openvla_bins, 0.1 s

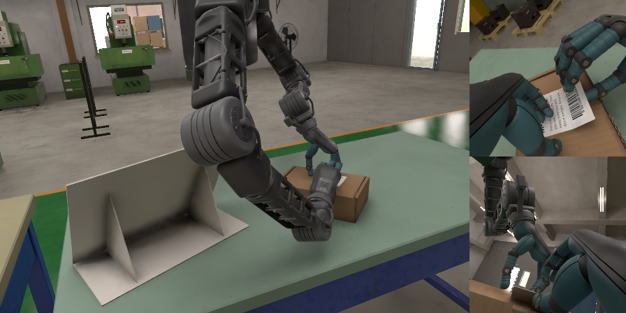R 252 60 970, 33 3 94, 26 -96 -6, 27, tips 17 22 125, 21 65 125, 4 65 125, -13 73 121. L 258 52 1042, -7 95 30, -94 -16 31, 35, tips 15 -21 124, 21 -71 126, 4 -71 124, -13 -73 122. Base. Camera 521, -7 -94 -35

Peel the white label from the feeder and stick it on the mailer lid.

126 129 125 128 128 128 72 128 129 127 128 128 128 128 128 128 128 128 128 128 128 128 128 128 128 135 128 128 128 128 127 127 128 128 128 128 128 128 128 128 128
